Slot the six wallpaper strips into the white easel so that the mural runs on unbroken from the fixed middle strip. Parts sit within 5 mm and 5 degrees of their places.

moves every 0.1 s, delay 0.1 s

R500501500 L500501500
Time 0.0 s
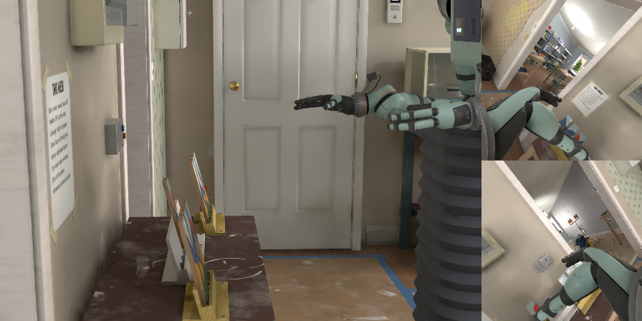C511 R542553696425509434434500575081t513490603i518589604m503590605e658559731 L570542562415509553551488585081t513510603i518411604m503411605e690540575

B504500500
B513502501
B525504501
B537505502
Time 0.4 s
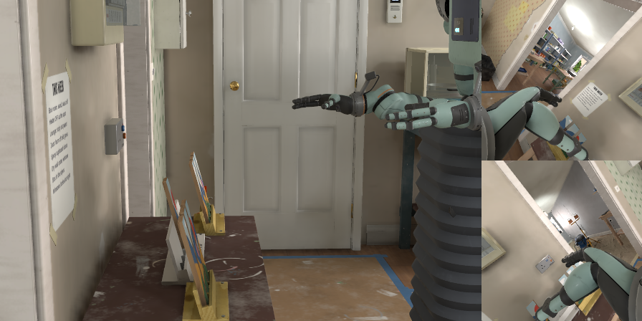C511 R538552695425508434434500575081t513490603i518589604m503590605e652559730 L566542561415508552551488585081t513510603i518411604m503411605e684540574

B546506502
B554508503
B560509503
B562509503
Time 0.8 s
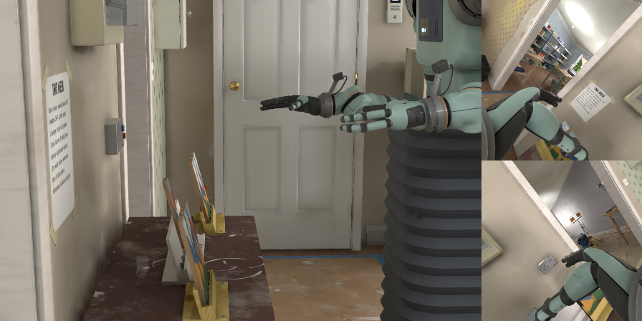C511 R513552690426509433433500574081t513490603i518589604m503590605e629559726 L542542557415509552551488585081t513510603i518411604m503411605e662540571

B561508503
B559508503
B553507503
B545506503
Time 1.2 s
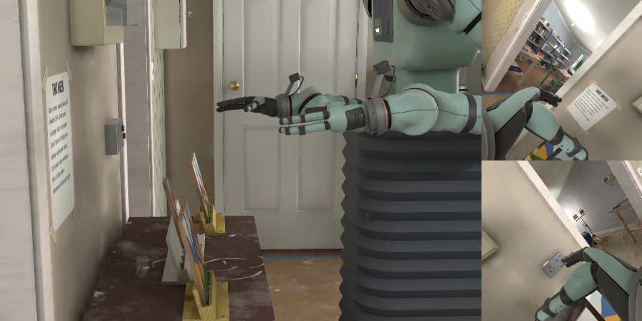C511 R486553684427509433432500574081t513490603i518589604m503590605e603559722 L517542552414509551550488586081t513510603i518411604m503411605e637540567

B535505502
B525504501
B512502500
hold
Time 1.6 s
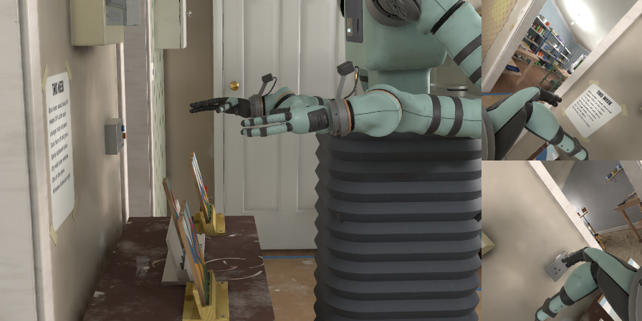C511 R475553682427509432432500573081t513490603i518589604m503590605e591559720 L505543549414509551549487586081t513510603i518411604m503411605e626540565

hold
hold
hold
hold
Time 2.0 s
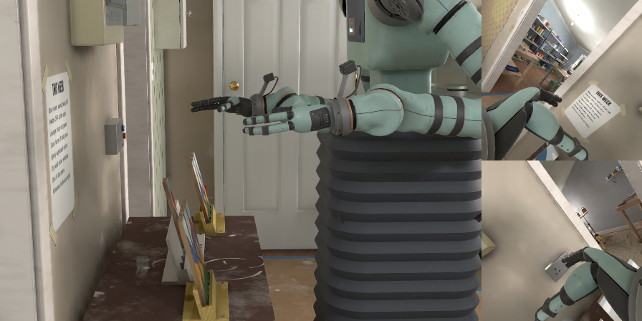C511 R476553682427509432432500573081t513490603i518589604m503590605e591559720 L507542549414509551550488586081t513510603i518411604m503411605e626540565

hold
hold
R499502502503497498500t500501500i500499500m500499500 L496503504497503498500t500499500i500501500m500501500
R496505504507495496500t500506501i500494501m500493500 L491507508494507495500t500494501i500506501m500507500
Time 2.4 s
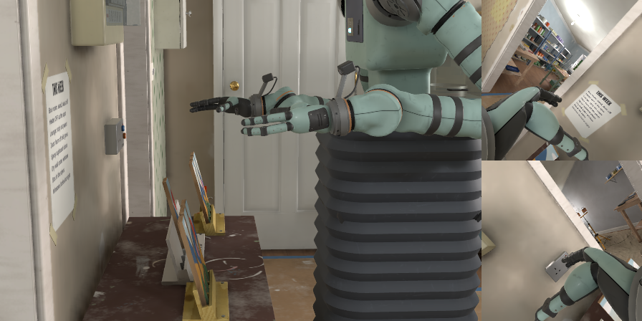C511 R476553682428511431431500572081t513490603i518589604m503589605e590559723 L506543550415511552551489585081t513510603i518411604m503411605e626540564

R494507505509493494500t500511501i500488501m500488500 L486509512491509493500t500489501i500512501m500512500
R493507505511491493500t500515501i500486501m500488500 L483511514489511492500t500485501i500514501m500512500
R493507506512490492500t500513500i500488500m500488500 L483511514489512491500t500487500i500512500m500512500
R493508506512490492500t500511500i500489500m500488500 L484512514489512491500t500489500i500511500m500512500
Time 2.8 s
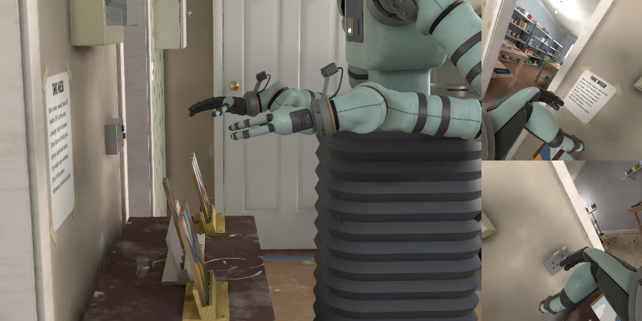C511 R473556684439529426422496563059t513504605i518574606m503577605e579554742 L500547556427528562563494577059t513496605i518426606m503424605e619540554

R492508506512490492500t500512500i500489500m500488500 L483512514489512491500t500488500i500511500m500512500
R493508505512490492500t500513500i500489500m500488500 L483511515488513491500t500487500i500511500m500512500
R493508506513490492500t500512500i500489500m500488500 L483511515488513491500t500488500i500511500m500512500
R493507506513490492500t500508499i500495499m500497499e464468531 L483512515489512491500t500493499i500505499m500503499
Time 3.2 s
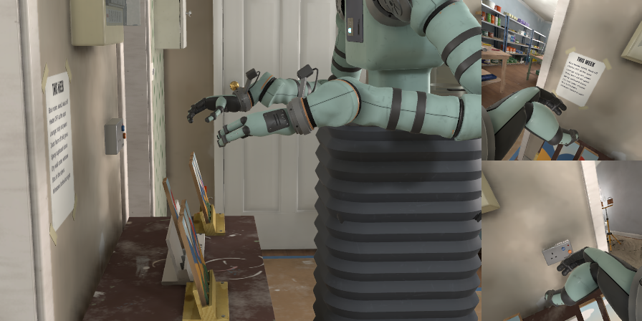C511 R471560687455549425413496549032t513517605i518561606m503562605e565544758 L493553563444549567576498565032t513483605i518439606m504438605e608539542

R493507505512490492500t500499500i500498500m500499500 L482511515489512491500t500501500i500502500m500501500
R493508505512489492500t500502500i500498500m500497500 L482511515489512491500t500498500i500502500m500502500
R493508505512489492500t501509498i500492498m500495499 L483511515489512492500t501490498i500508498m500505499
R492507505512490492500t500501500i500498500m500498500 L483511515488512492500t500499500i500502500m500502500
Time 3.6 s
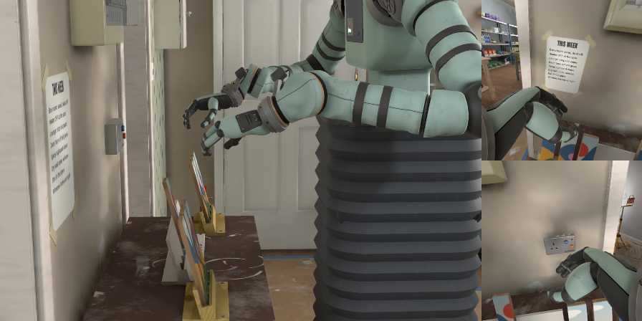C511 R468564689473567430406499535024t513521604i518557605m503558605e550530767 L485558570464566566586497550024t513479604i518443605m504441605e593537533

R493507505512490492500t500505499i500497499m500498499 L483512516488512491500t500495499i500504499m500502499
R493508505513490492500t499497501i500503501m500500501 L483512516489512491500t499503501i500497501m500500501
R493508505513490492500 L483511516489512491500
R493508504512490492500 L483511516489512491500
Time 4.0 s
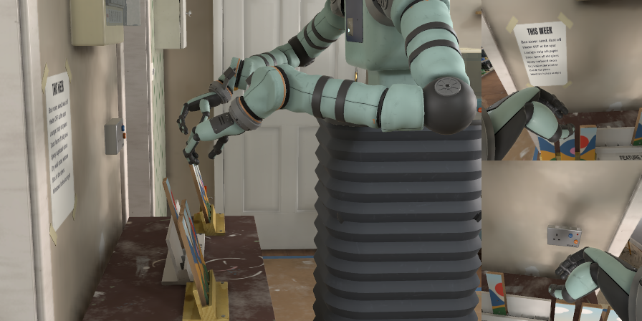C511 R465568691492581442402505521021t513523604i518556605m503557605e538519769 L478564577485580558594493535021t513477604i518444605m504443605e575534529

R493508504512490492500t500499500 L483512516489513491500
R493508504512490492500 L483512516488513491500
R493507504512490492500 L483511517489512492500
R494508504512490492500 L483511517489512492500
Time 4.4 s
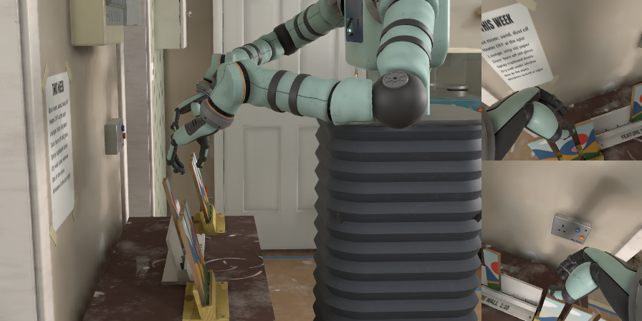C511 R463571693508589455401513509022t512522604i518557605m503557606e530513768 L472569583504589545597486520022t513478605i518443605m504443606e560532529

R495507504512491493500 L484511516489511492500
R495506503511492494500 L486510515490510493500
R496506502508493495500 L490509512493508494500
R498505501506495496500 L493506508495506496500
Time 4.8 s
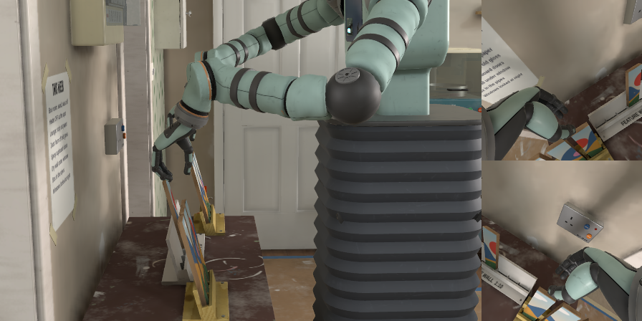C511 R461575696524594474403524498023t512522604i518557605m503557606e520508762 L465574589522593528597476506023t513478605i518443605m504443606e541531537

R499502501 L497503504497503498500
R501500500501499500500 L500501502499501500500
R501500500
hold
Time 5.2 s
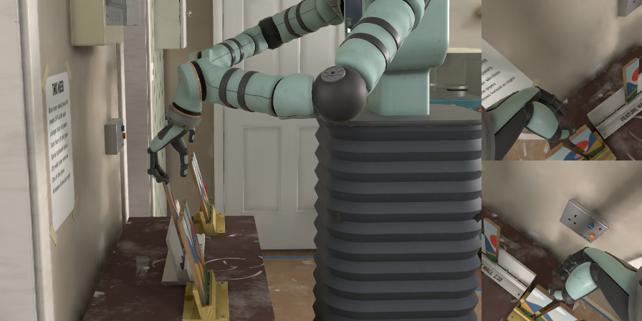C511 R460575696526594477403526496023t512522604i518557605m503557606e519508761 L464575590524594525597474504023t513478605i518443605m504443606e538531538

hold
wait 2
R502501500 L502501500
hold
hold
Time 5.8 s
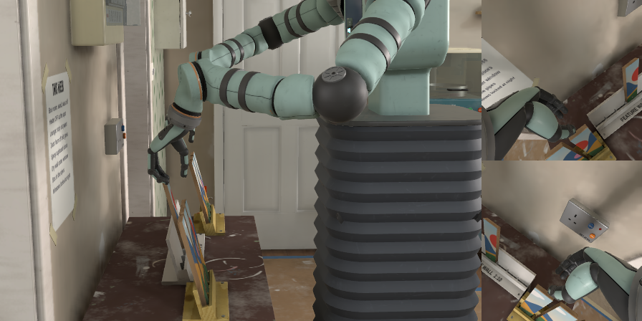C511 R460575696526594477403526496023t512522604i518557605m503557606e519508761 L465575591524594525597474504023t513478605i518443605m504443606e538531538

hold
R504510500 L504509500
R507520500 L508519500
R509527500 L510527500
R510531500e504515496 L511532500
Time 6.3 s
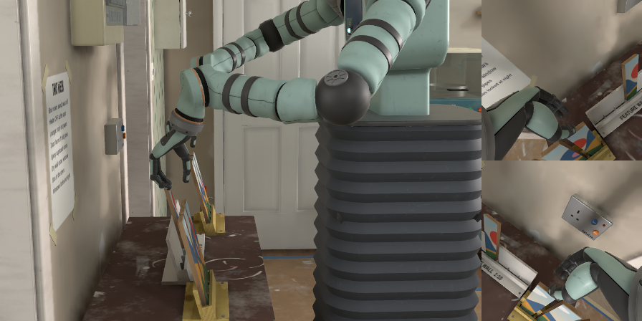C511 R462581696526594477403526496023t512522604i518557605m503557606e520512760 L467581591524594525597474504023t513478605i518443605m504443606e541534539

R510531500e504514496 L510531501
R509527500 L508527501
R507522500 L507522500
R505518500 L506518500
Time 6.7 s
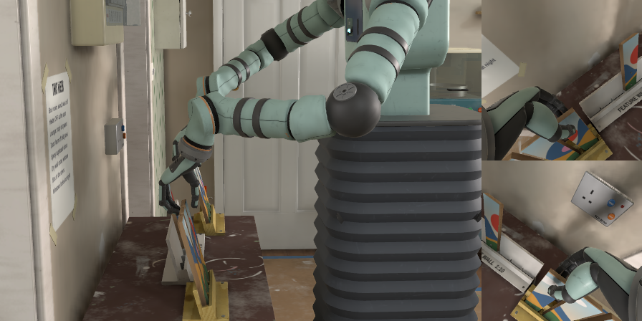C511 R466593696526594477403526496023t512522604i518557605m503557606e522518759 L470593591524594525597474504023t513478605i518443605m504443606e545539541

R504511500 L504511500
hold
hold
Lt500497500i500502500m500503500
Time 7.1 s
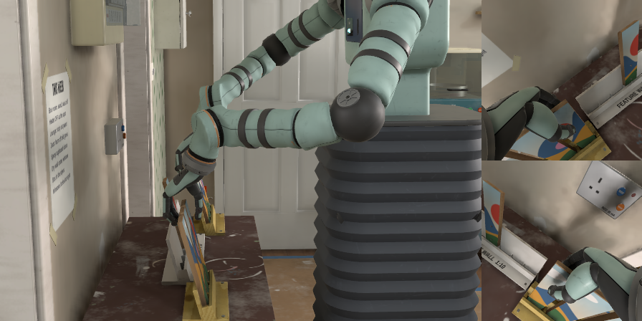C511 R467597696526594477403526496023t512522604i518557605m503557606e523520758 L471597591524594525597474504022t513478605i518443605m504443606e546540542

Lt500494500i500505500m500506500
hold
Lt500495500i500505500m500506500
Lt500495500i500505500m500506500
Lt500495500i500505500m500506500
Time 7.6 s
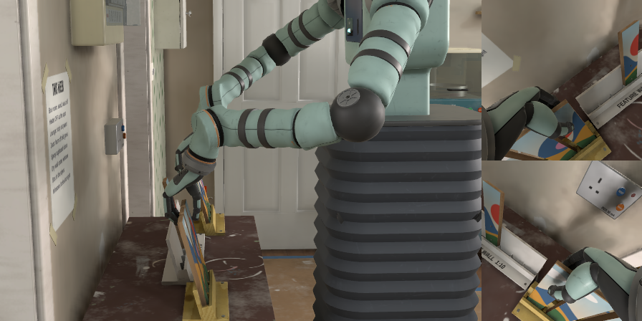C511 R467597696526594477403526496023t512522604i518557605m503557606e523520758 L471597591524594525597474504011t513472605i518448605m504449606e546540542

Lt500495500i500505500m500506500
Lt500500499i500505500m500501499
Lt500496498i500502499m500502498
Lt501494498m500502498
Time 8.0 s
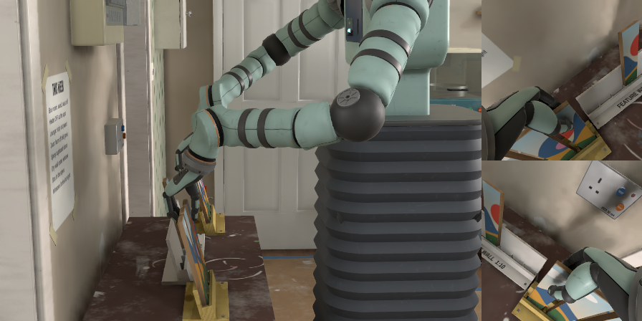C511 R467597696526594477403526496023t512522604i518557605m503557606e523520758 L471597591524594525597474504007t513472605i518453606m503452606e546540542

L501499500
L500492500
L499485500i500503499
L498481500
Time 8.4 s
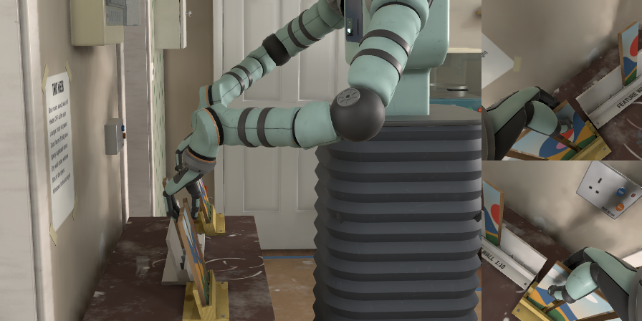C511 R467597696526594477403526496023t512522604i518557605m503557606e523520758 L471595591524594525597474504006t513470605i518451605m503452605e546539541

L498478502
L498475509
L498475518
L498483534
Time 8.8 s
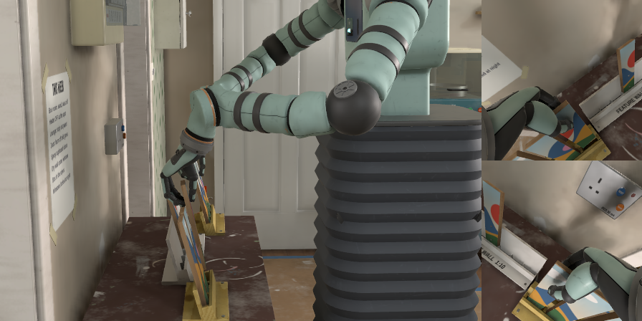C511 R467597696526594477403526496023t512522604i518557605m503557606e523520758 L470584593524594525597475504006t513470605i518452605m503452605e542536540

L498493547
L498498554
L498500554
L499501554
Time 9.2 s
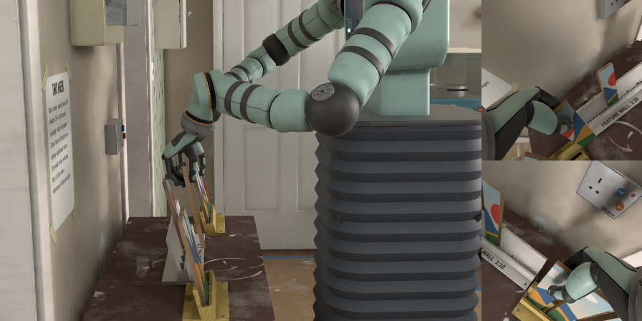C511 R467597696526594477403526496023t512522604i518557605m503557606e523520758 L469581611524594525597474504006t513470605i518452605m503452605e535539549

L499502554500500501500
L498502553
L496503551
L494505547
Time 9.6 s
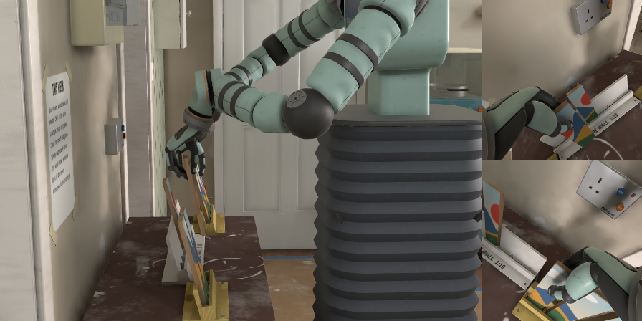C511 R467597696526594477403526496023t512522604i518557605m503557606e523520758 L468582637524594524597475504006t513470605i518452605m503452605e525542571

L491507540
L488508529
L487509519t499495498
L488509510
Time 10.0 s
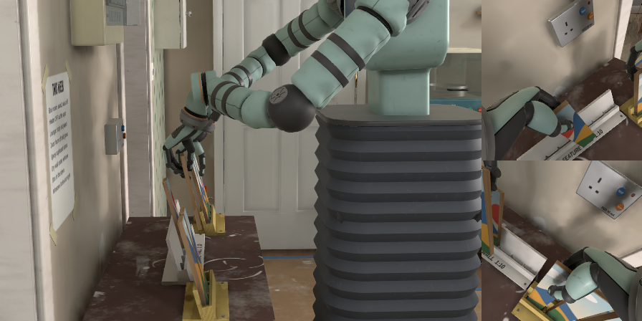C511 R467597696526594477403526496023t512522604i518557605m503557606e523520758 L463585653524594524597475504006t513470605i518452605m503452605e520541585

L490508503
L493505500
L497503499
L499501499
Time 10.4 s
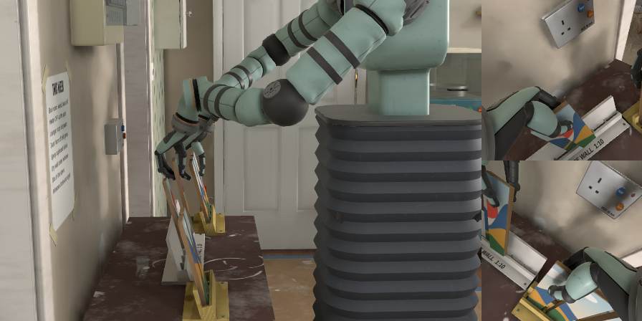C511 R467597696526594477403526496023t512522604i518557605m503557606e523520758 L459588655524594525597475504006t512470604i518452605m503452605e519539587

hold
hold
hold
Rt500504500i500495500m500494500 L499502500500501501500
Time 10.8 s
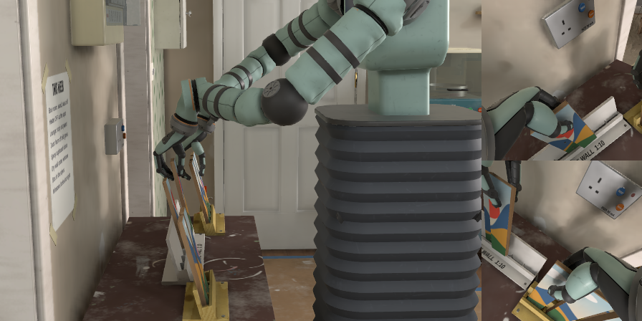C511 R467597696526594477403526496023t512522604i518557605m503557606e523520758 L459588655523594525597475504006t512470604i518452605m503452605e519539587

L497503500500502501500
Rt500504500i500495500m500494500 L495504499500502501500
Rt500504500i500495500m500494499 L493505499
Rt500504500i500495500m500494500 L493506499
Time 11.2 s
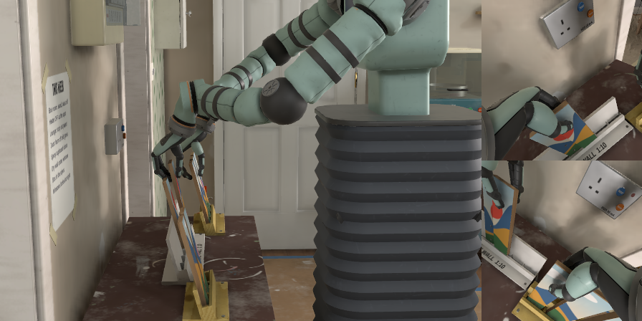C511 R467597696526594477403526496014t513525604i518552605m503552606e523520758 L457589655523594524597476502006t512470604i518452605m503452605e518539588

Ri500495500m500494500 L495507499
Rt500504500i500494500m500495500 L499508499
Rt500499500i500495500m500500499 L502508500
R501501500t500501500i500495500m500499499 L503510500500500499500
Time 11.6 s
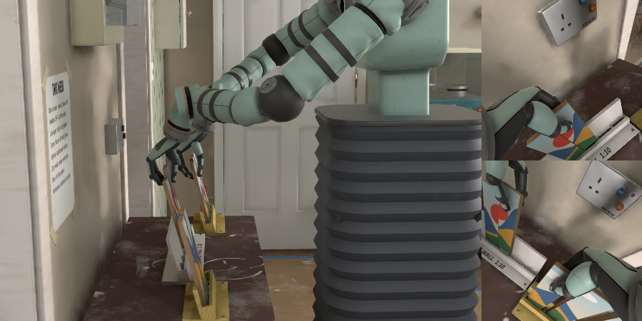C511 R467597696526594477403526496007t513528605i518547606m503547606e523520758 L455592655523594524597476502006t512470604i518452605m503452605e517538590

Rt500505499i500498499m500497499 L502510500
Rt501507498i500499498 L501509499500500498500
Rt500507498i500498498m500496499 L501508499500500498500
hold
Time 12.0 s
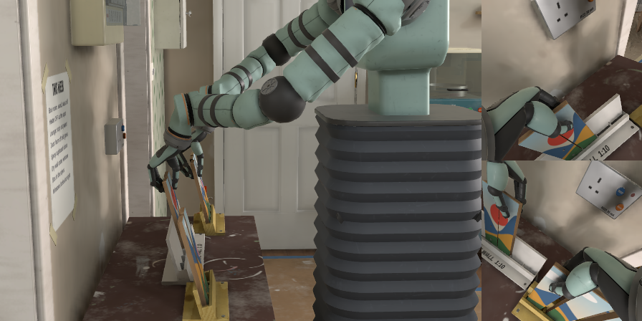C511 R467597696526594477403526496006t513527605i518545606m503546606e523520758 L455597655525594524596474502006t512470604i518452605m503452605e518538591

Ri499497499 L501501500
hold
Lt501495499i499503499
Lt501496499i499502499
L501502499t500499500i500501500m500501500
Lt500501500i501499500m500499500
L502501500i501498500m500498500
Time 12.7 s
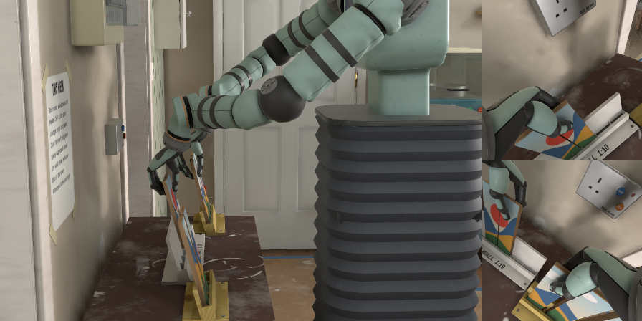C511 R467597696526594477403526496005t513528605i517546606m503546606e523520758 L455597655525594524596473501006t513471605i518452605m503452606e518538592

R501499500 L501499500t500502500i500498500m500497500
R500492500 L499493500t500503500i500497500m500497500
R498485499 L497485499t500506500i500494500m500493500
R498480499 L494474499i500494500
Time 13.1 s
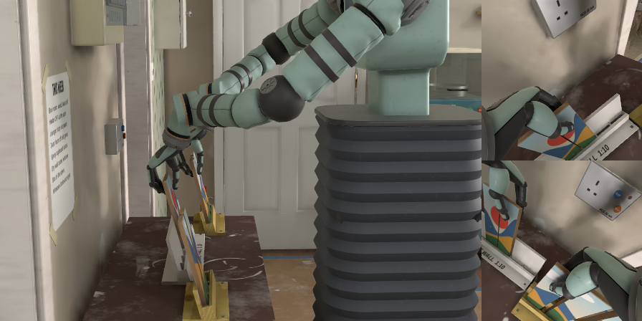C511 R466594696526594477403525496005t513528605i517546606m503545606e522518759 L455594655525594524596473502013t513474605i518448605m503448606e517538591

R498476498 L492466498t500501500i500498500m500498500
R498472493 L495470490t500501500i499499500m500499500
R498470484 L500479480
R500479468 L504488466e503501469
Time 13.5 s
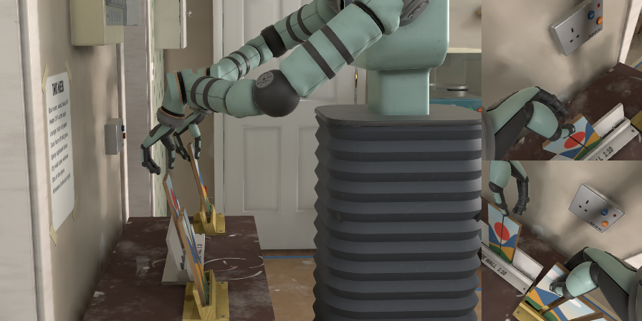C511 R465582693525594477403525497005t513528605i517546606m503545606e520513760 L452582651525594524596474502019t513477605i518445605m503445606e515535586

R502490453 L508494455499500500500
R503497445 L511497450
R504500444 L512498449499500499500
R504502445 L511498450
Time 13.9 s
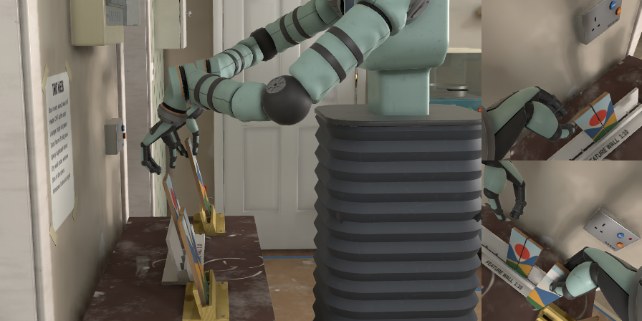C511 R466579671526594477403526497005t513528605i517546606m503545606e511518747 L456579630525594523596474502020t513477605i517445605m503444606e521537568

R504502445500499501500 L511499450499500500500
R504503445 L511499450499500500500
R503504446e487507454 L511499450499500500500
R499506451 L511499450498500500500
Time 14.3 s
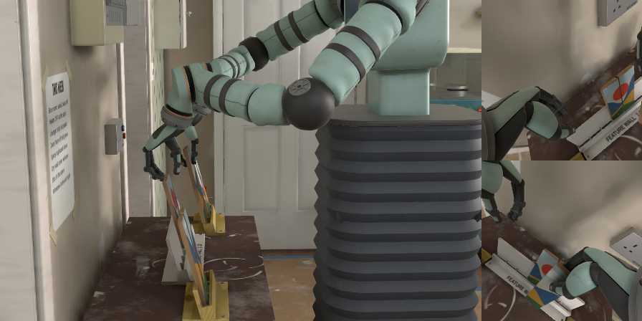C511 R466581646526594478403525496005t513528605i517546606m503545606e504522727 L460578608525594522597474503020t513477605i517445605m503444606e530536551

R496509459 L511498451
R492511470 L512499451
R489512480 L512502452499499500500
R489511489499500501500 L512508457
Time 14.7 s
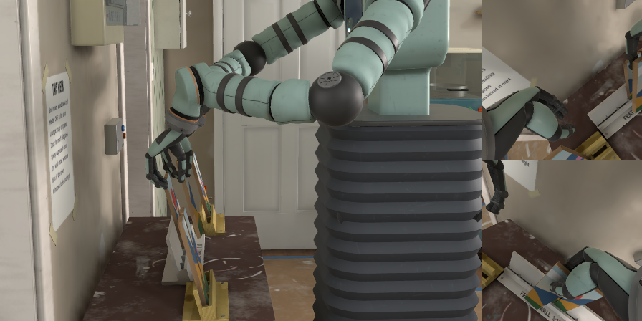C511 R463585632526594478403525496005t513528605i517546606m503545606e502524711 L464578586524595521597475503020t513477605i517445605m503444606e540532538

R490510496 L513515464499500500500
R493507499 L512522478
R497504501 L509526491
L508527499
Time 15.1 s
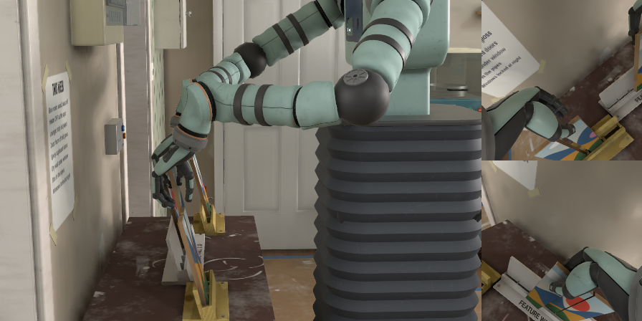C511 R459588630525594477403525496005t513528605i517546606m503545606e503525708 L469587575524595520597474503020t513477605i517445605m503444606e547533534

L507525501
R500500501 L507521501
Rt499505499 L505516501
L503510501
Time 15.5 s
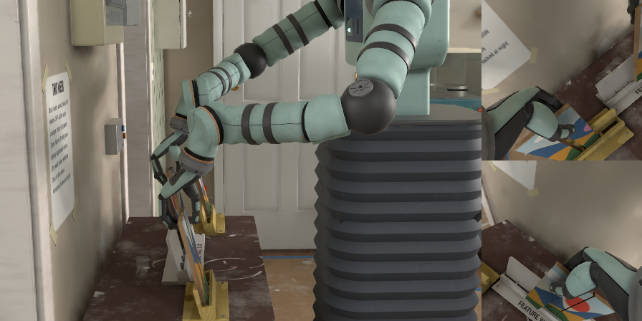C511 R459588631525594477403525496005t513528605i517546606m503545606e503525708 L471596575524595520597475504020t513477605i517445605m503444606e550536536

L502504501
hold
hold
hold
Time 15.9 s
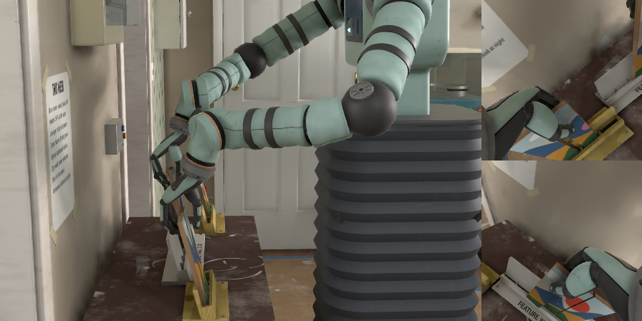C511 R459588631525594477403525496006t512527605i517546606m503545606e503525708 L472597575524595520597475504020t513477605i517445605m503444606e550537537

hold
hold
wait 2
R499501500501498500500 Lt500495500i500504500m500506500
R496502500501497499500
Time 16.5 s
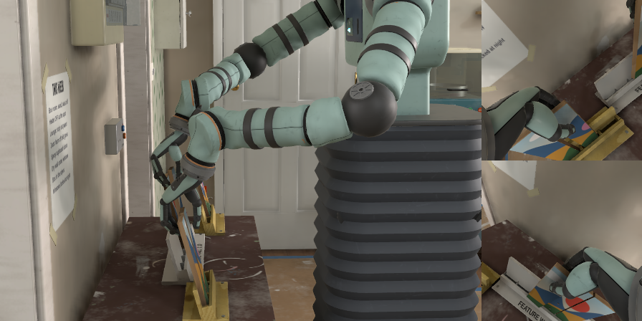C511 R459588631525594478403525495006t512527605i517546606m503545606e503525707 L472597575524595520597475504019t513476605i517445605m503445606e550537537

R493503499501497499500 Lt500495500i500504500m500506500
R493504499 Lt500495500i500505500m500506500
R494505500500499500500 Lt500495500i500505500m500506500
R496506500500499500500 Lt500495500i500505500m500506499
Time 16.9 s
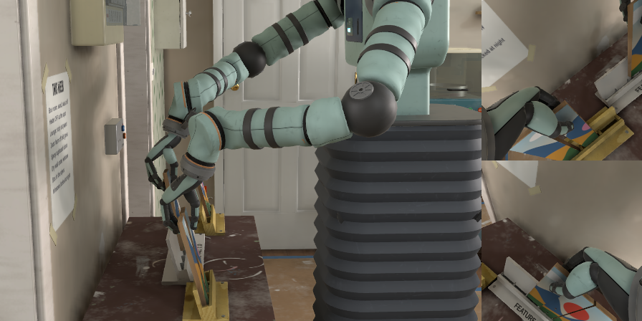C511 R456590630527594480404526492006t512527605i517546606m503545606e502524704 L472597575524595520597475504007t513471605i517451605m503452606e550537537

R499508501 Lt500500499i500505500m500500499
R501509501 Lt500495498i500502499m500503498
R502509500500500500500 Lt500494498
R502510501500500499500 Lt501493498
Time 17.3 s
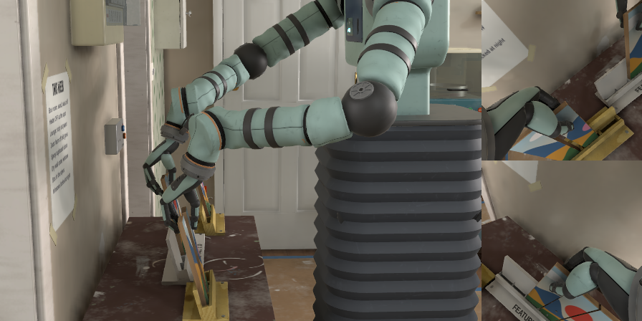C511 R455594630528594480404526492006t512527605i517546606m503545606e503526702 L472597575524595520597475504006t513471605i517453605m503453605e550537537

R502509501500500498500
R501508501500500498500 Li500503499
R501505500
hold
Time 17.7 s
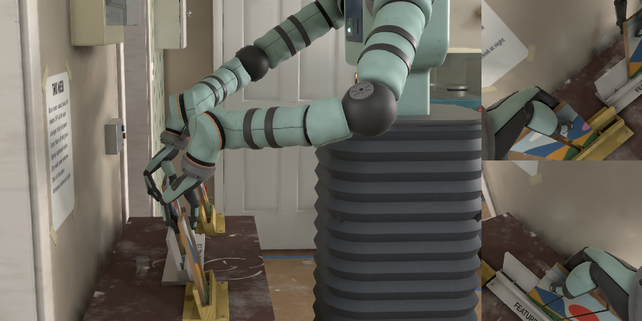C511 R456597630530593480405529491006t512527605i517546606m503545606e504527701 L472597575524595520597475504005t513471604i518452605m503453606e550537537

hold
R501500501
Rt500504499i500498499 L501499501
R501501501t500501500i500499500m500499500 L499493500
Rt500499500i500501500m500501500 L498486500
Rt500499500i500501500m500502500 L498482501
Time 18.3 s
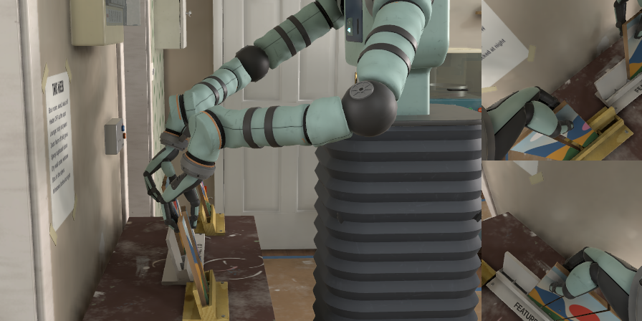C511 R456597630530593480405529491006t512527605i517546606m503545606e504527701 L471595575524595520597475504005t513471604i518452605m503453606e549536536

R501499500t500498500i500502500m500502500 L497479501
R499493500t500497500i500503500m500503500 L495474501
R497485500t500495500i500507500m500507500 L493470505
R494475501t500494500i500509500m500510500 L491475517t499495499
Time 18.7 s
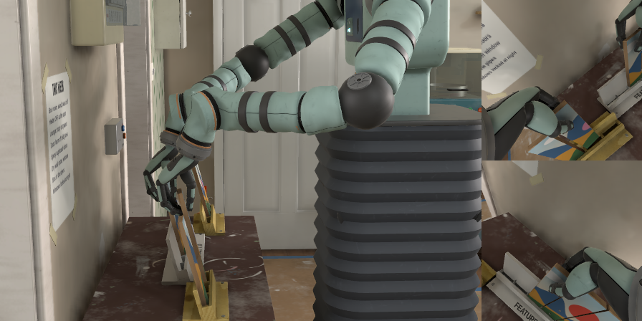C511 R455595630530593480405529491011t512524605i517549606m503548606e503525701 L469585576524595520597475504005t513471605i518452605m503453606e546531533

R492468502t500502500i500503500m500503500e489482507 L488484531
R494472510500500499500t500501499i500503499m500503499e490484514 L487493540
R497479521 L487500545
R501487534500500500500 L489506544500500501500
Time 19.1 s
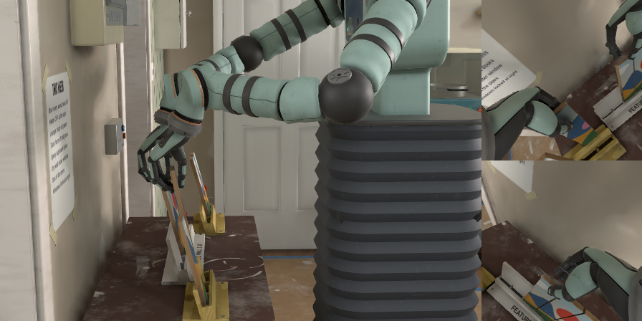C511 R452583633530593480405529492018t512523605i517554605m503554605e499520708 L464579589524595520597474504006t513471605i518452605m503453606e536533542

R504493545 L491510539
R506497551501501501500 L494513530
R506498552 L497515520
R506499551501501500500 L500515511
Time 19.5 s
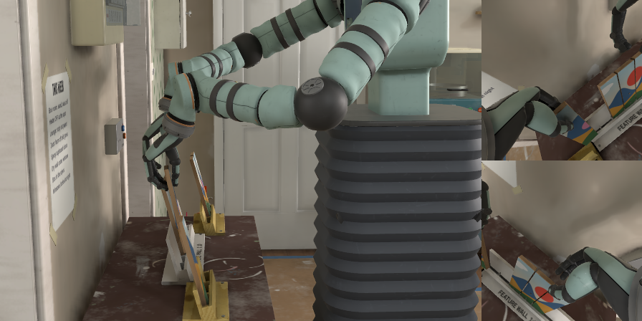C511 R454580653529594481404528493020t512523604i517555605m503555605e503519729 L460583605524595520597475504006t513471605i518452605m503453606e531537551

R506499551501501500500 L502512505
R507499551 L502508502
R507499551501501501500 L502505500
R506498551e518486536
